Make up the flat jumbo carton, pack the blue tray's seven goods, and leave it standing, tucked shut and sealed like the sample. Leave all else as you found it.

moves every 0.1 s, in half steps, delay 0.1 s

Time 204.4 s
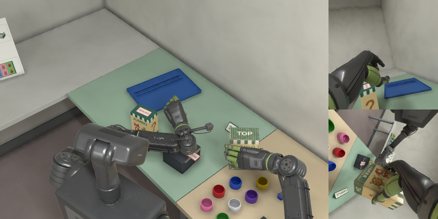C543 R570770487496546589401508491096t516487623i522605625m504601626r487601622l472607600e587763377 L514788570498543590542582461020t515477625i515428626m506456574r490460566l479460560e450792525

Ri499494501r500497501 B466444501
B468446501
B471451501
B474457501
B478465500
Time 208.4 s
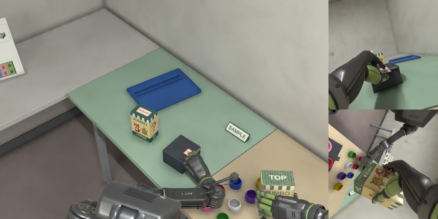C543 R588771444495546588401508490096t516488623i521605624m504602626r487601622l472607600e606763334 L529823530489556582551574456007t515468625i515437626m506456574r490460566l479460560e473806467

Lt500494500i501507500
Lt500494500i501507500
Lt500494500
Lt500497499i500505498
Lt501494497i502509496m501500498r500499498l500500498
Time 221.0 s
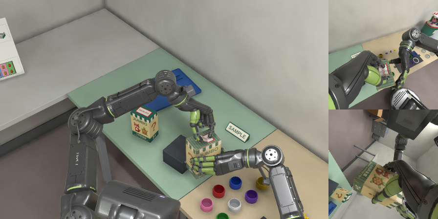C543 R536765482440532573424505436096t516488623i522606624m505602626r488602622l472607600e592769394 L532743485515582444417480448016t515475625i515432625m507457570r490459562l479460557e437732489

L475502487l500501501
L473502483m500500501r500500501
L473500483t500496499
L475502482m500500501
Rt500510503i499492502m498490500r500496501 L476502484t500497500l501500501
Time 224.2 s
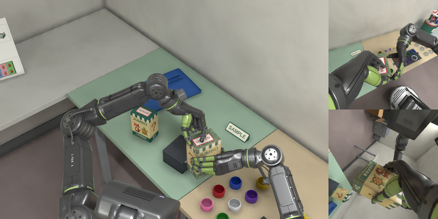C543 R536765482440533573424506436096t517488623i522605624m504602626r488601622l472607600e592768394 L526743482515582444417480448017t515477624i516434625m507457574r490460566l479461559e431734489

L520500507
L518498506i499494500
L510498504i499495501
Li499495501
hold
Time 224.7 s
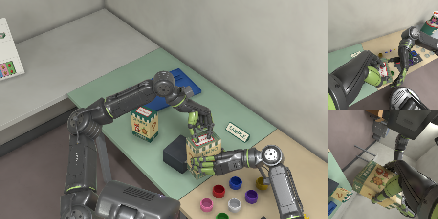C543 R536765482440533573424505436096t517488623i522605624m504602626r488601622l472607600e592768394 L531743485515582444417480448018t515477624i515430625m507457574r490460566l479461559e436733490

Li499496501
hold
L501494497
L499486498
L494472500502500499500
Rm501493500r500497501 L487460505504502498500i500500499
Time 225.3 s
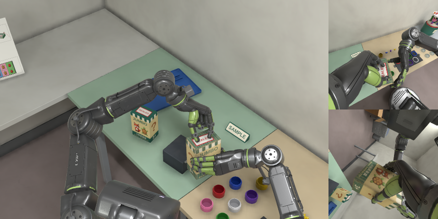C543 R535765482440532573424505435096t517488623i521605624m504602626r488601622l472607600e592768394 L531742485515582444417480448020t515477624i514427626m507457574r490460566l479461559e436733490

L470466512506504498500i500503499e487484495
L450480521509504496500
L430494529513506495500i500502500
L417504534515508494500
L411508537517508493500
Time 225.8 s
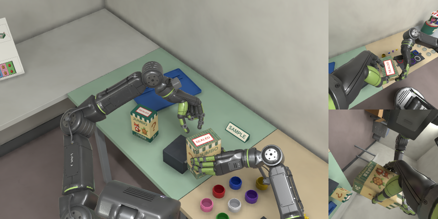C543 R536765482440532573424506435096t516488623i522605624m504602626r488601622l472607600e592768394 L521736490515585450415485450019t515477624i514429625m507457574r490460566l479461559e429732488

L410510535517508493500
L414510533517508493500
L418510532515508494500e437522483
L435508525512506497500
L455504516510504498500
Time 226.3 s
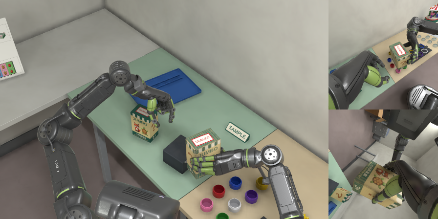C543 R535765482440533573424506435096t516488623i522605624m504602626r488601622l472607600e592768394 L497740500518591462411498455019t515477624i515429625m507457574r490460566l479461559e410740485

L475500508
hold
L499498498500500500500
hold
L500498496
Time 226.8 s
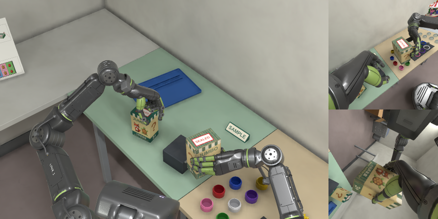C543 R536765482440533573424506435096t516488623i522605624m504602626r488601622l472607600e592768394 L490741503518592465410501456019t515477624i515429625m507457574r490460566l479461559e405741484

B502500504
B509500515
B517500529
B526500543
B533500555
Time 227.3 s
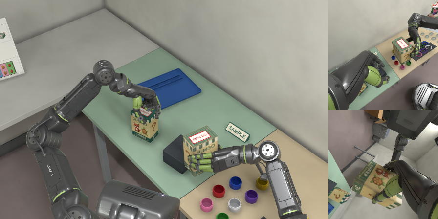C543 R532765486437532571427506432096t516488623i522605624m504602626r488601622l472607600e593768402 L486740505520592466412502453019t515477624i515429625m507457574r490460566l479461559e403741483

B538500564
B541501569
B543502573
B543502574
B541501571
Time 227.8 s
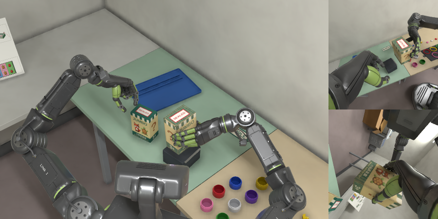C543 R515765514422532554445506417096t516488623i522605624m504602626r488601622l472607600e594768446 L466741522527592472426501433019t515477624i515429625m507457574r490460566l479461559e390741480

B538501564
B533501556
B526500544
B518500532
Rt500511503m500492500r499498501 B509500517
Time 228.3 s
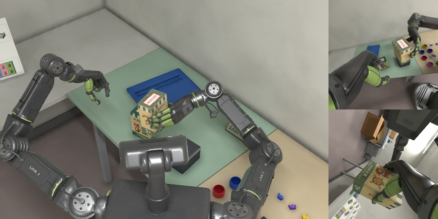C543 R492765535412533535465506406096t516488623i522605624m504602626r488601622l472607600e585768486 L443741532533592478443501418019t515477624i515429625m507457574r490460566l479461559e378741473

hold
hold
hold
hold
hold
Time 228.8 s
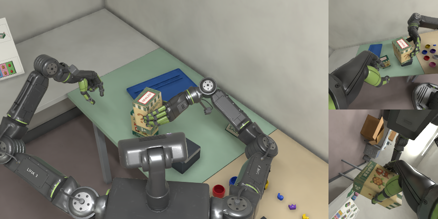C543 R489765536411532532468506406096t517487623i522605624m504602626r487601623l472607600e584768491 L440740531533592480445502416019t515477624i515429625m507457574r490460566l479461559e376741471

hold
hold
hold
hold
hold
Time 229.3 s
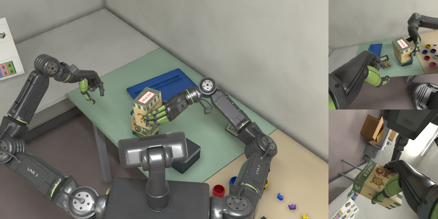C543 R489765537411533532468506405096t517487623i522605624m504602626r487601623l472607600e583768491 L440741532533592479445501416019t515477624i515429625m507457574r490460566l479461559e377741472

R511504508500506500500t498512503r501499500
R521510519502514500500
R535518534502524502500
R548524546502534502500
R556528555504540503500
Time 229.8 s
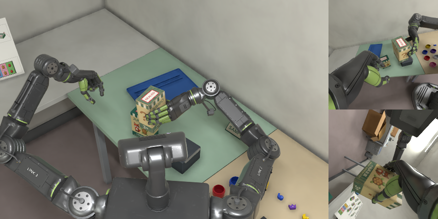C543 R493768542415532541458506409096t516488623i522605624m504602626r487602622l472607600e587770489 L440741532533592480445501416019t515477624i515429625m507457574r490460566l479461559e377741472

R558530559504542501500e538512473
R558532561504542501500e534506477
R556532561504542503500
R558532561504542503500
R558532561504542503500
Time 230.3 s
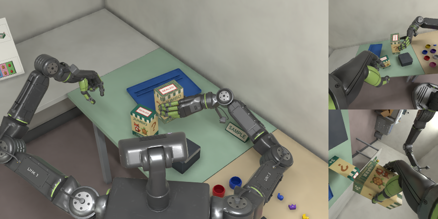C543 R509777560436530571427508432096t516488623i522605624m504602626r487602622l472607600e596774482 L440741532533592480445501416019t515477624i515429625m507457574r490460566l479461559e377741472

R557532563504542503500
R557534565502544502500e509504491
R557534565502544500500e505498497
R559534567502544500500e498498502
R559536567502544502500e493498507
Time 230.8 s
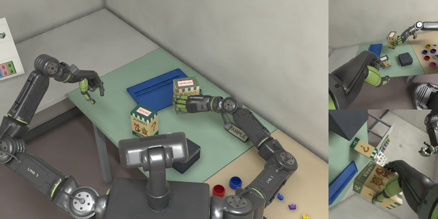C543 R523786577465528590408508462096t516488623i522605624m504602626r487602622l472607600e599777479 L440741532533592480445501416019t515477624i515429625m507457574r490460566l479461559e377741472

R556536569504544503500e486494514
R555536567502542502500e479488521
R549538562502540502500e474482524
R539544548502532500500e472492522
R526550532502520500500e471512516
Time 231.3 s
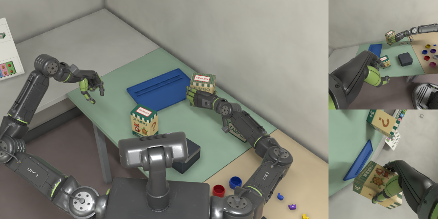C543 R540796596503526596400507501096t516488623i522605624m504602626r487602622l472607600e595774483 L440741532533592480445501416019t515477624i515429625m507457574r490460566l479461559e377741472

R514556516500510500500e471538506
R505560505500504500500e470560498
R502558498e471566492
R502554498e469562491
R500538498502500500500e473544494
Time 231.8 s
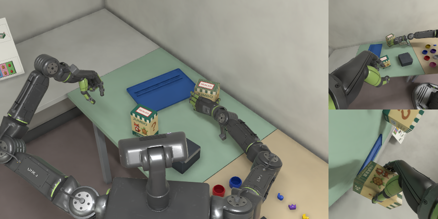C543 R545814603516526595401507515096t516488623i522605624m504602626r487602622l472607600e588785484 L440741532533592480445501416019t515477624i515429625m507457574r490460566l479461559e377742472

R500526498
R502510498
hold
hold
hold
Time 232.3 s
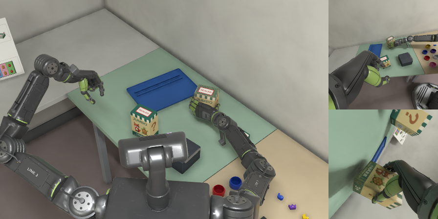C543 R545821603516526595401507514096t516488623i522605624m504602626r487602622l472607600e584792483 L440741532533592480445501416019t515477624i515429625m507457574r490460566l479461559e377741472

hold
R501494496
hold
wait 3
R501500496
R500504498
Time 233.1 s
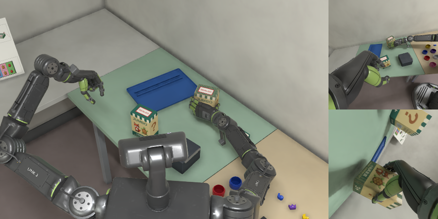C543 R545820602516525595401507514096t516488623i522605624m504602626r487602622l472607600e584792483 L440741532533592480445501416019t515477624i515429625m507457574r490460566l479461559e377741472

R502508498
R502508498
R501508496
R501506496
R501506496
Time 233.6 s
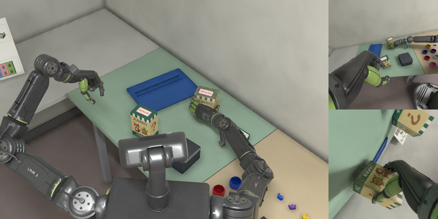C543 R545823602516526595401507514096t516488623i522605624m504602626r487602622l472607600e582794482 L440741532533592480445501416019t515477624i515429625m507457574r490460566l479461559e377741472

R500506498
R502506498
R502508498
R502508498
R501506496
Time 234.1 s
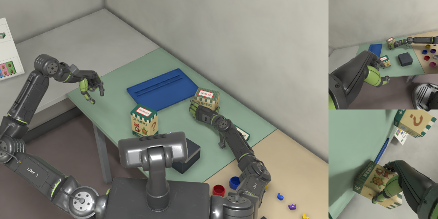C543 R545826603516526595401507514096t516488623i522605624m504602626r487602622l472607600e580796482 L440741532533592480445501416019t515477624i515429625m507457574r490460566l479461559e377741472

R501506496
R502508498
R503496496t501511503r499498500
hold
hold
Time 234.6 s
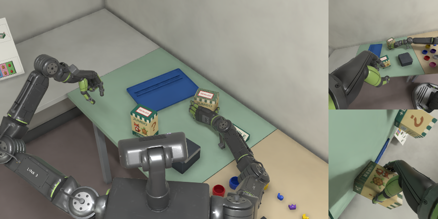C543 R545827602516526595401506514096t516488623i521605624m504602626r487602622l472607600e579797482 L440741532533592480445501416019t515477624i515429625m507457574r490460566l479461559e377741472

R500498498
Rr500497501
hold
Rt500508502i500495501m500495500r500498500
Rt500502500i500499500m500499500r500499500
Rt500499499i500502499m500501500r500502500l500501499
Rt500496498i500504498m500504500r500503500l500504498
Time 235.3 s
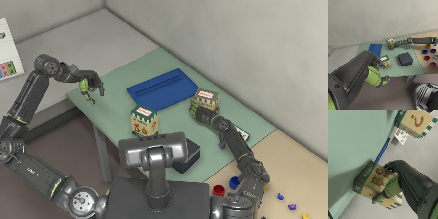C543 R545827602516526595401507514096t516488623i521605624m504602626r487601622l472607600e579797482 L440741532533592480445501416019t515477624i515429625m507457574r490460566l479461559e377741472

Rt500494497i500506497m500507498r500508498l500506496
Rt500488494i500514491m500514493r500518490l500510492
Rt501488493i500511493m500512492
Rt499492495i500508495m500512493r501511493
hold
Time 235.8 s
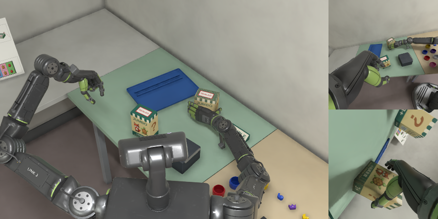C543 R545827602516526595401507514096t516476617i521618616m504615620r487618615l472617593e579797482 L440741532533592480445501416019t515477624i515429625m507457574r490460566l479461559e377741472

hold
hold
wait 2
R501496494
R499494492
R496492485
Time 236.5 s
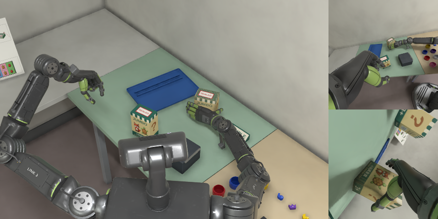C543 R545827602516526595401507514096t515473614i521620615m504621616r488621612l472618591e580797482 L440741532533592480445501416019t515477624i515429625m507457574r490460566l479461559e377741472

R493490479
R492490474
R488488474
R482488473
R489490468
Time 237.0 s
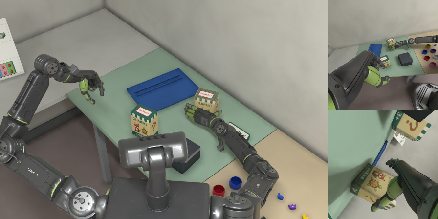C543 R543825598516525595401507515096t515473614i521620615m504621616r488621612l472618591e588792480 L440741532533592480445501416019t515477624i515429625m507457574r490460566l479461559e377741472

R494488461498500502500
R495486455
R490474456496500499500
R492454462
R492436471
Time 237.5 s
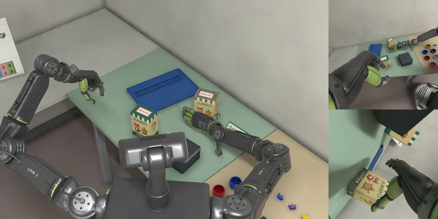C543 R540819589516525596401507514096t515473614i521620615m504621616r488621612l472618591e596769483 L440741532533592479445501416019t515477624i515429625m507457574r490460566l479461559e376741472

R493430477
R497438481
R498454488
R499472492
hold
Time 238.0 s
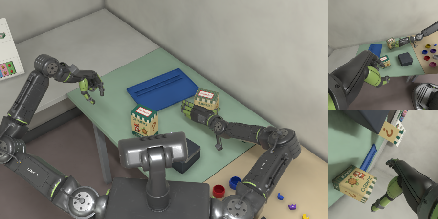C543 R539803583516525596401507514096t515473614i521620615m504621616r488621612l472618591e599752482 L440741532533592480445501416019t515477624i515429625m507457574r490460566l479461559e377741472

hold
hold
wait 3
R498498498
hold
hold
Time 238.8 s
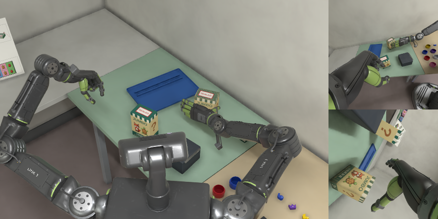C543 R538802583516525596401507514096t515473614i521620615m504621616r488621612l472618591e599750482 L440741532533592480445501416019t515477624i515429625m507457574r490460566l479461559e377741472

R502498498
hold
hold
hold
hold
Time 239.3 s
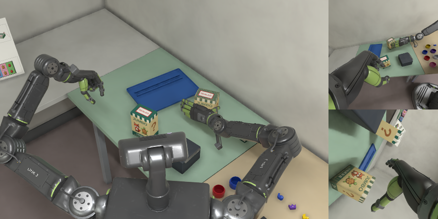C543 R538802583516525596401507514096t515473614i521620615m504621616r488621612l472618591e599750483 L440741532533592480445501416019t515477624i515429625m507457574r490460566l479461559e377741472

hold
hold
hold
hold
hold
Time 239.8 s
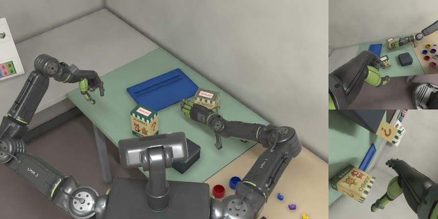C543 R538802583516525596401507514096t515473614i521620615m504621616r488621612l472618591e599750483 L440741532533592480445501416019t515477624i515429625m507457574r490460566l479461559e377741472

done
